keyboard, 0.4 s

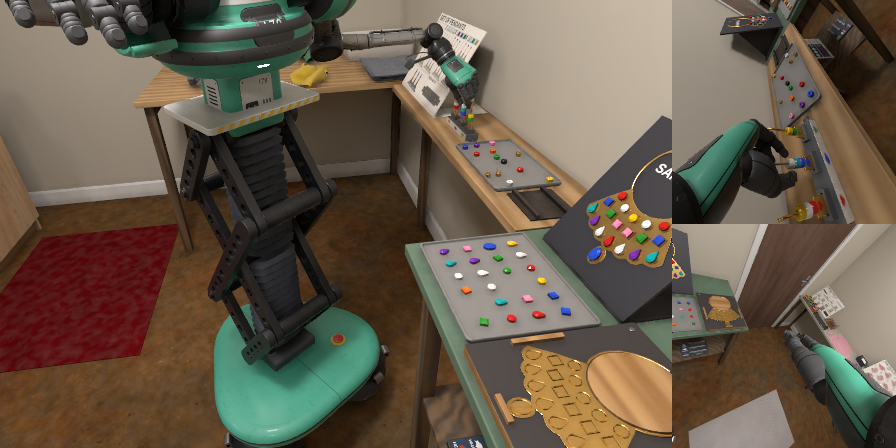R -226 71 418, 0 100 0, 70 0 -72, 30, tips 55 104 74, 27 143 97, 5 153 102, -18 145 97, -40 123 85. L 374 445 1326, 39 90 17, -38 -1 93, 12, tips 15 -28 125, 15 -65 126, 7 -43 72, -10 -41 64, -22 -40 58. Base. Camera 1334, -2 55 84, 100 4 0

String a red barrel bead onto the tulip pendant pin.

R> x1 L> r10 middle 0 1 1 ring 0 0 3 little 1 0 2
